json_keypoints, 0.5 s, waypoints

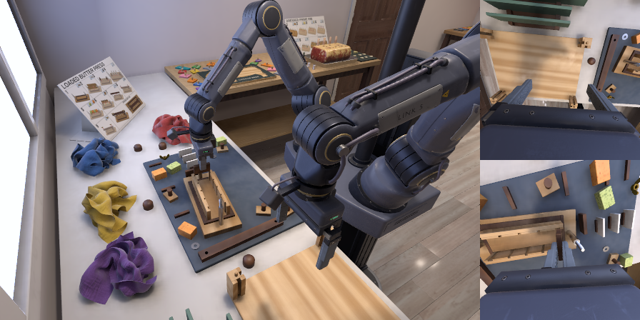R 480 -232 920, -2 -14 -99, -13 -98 14, 9. L 471 251 1064, 0 0 -100, 0 -100 0, 110. Base. Camera 743 493 1486, -40 -71 -58, -88 48 2
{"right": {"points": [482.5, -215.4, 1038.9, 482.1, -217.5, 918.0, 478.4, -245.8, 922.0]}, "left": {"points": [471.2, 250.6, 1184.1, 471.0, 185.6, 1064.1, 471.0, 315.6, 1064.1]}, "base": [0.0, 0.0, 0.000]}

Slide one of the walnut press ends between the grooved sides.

{"right": {"points": [481.4, -215.3, 1030.7, 480.5, -220.7, 910.4, 478.1, -240.6, 913.0]}, "left": {"points": [471.2, 250.7, 1184.0, 471.2, 185.7, 1064.0, 471.1, 315.7, 1064.0]}, "base": [0.1, 0.1, 0.000]}
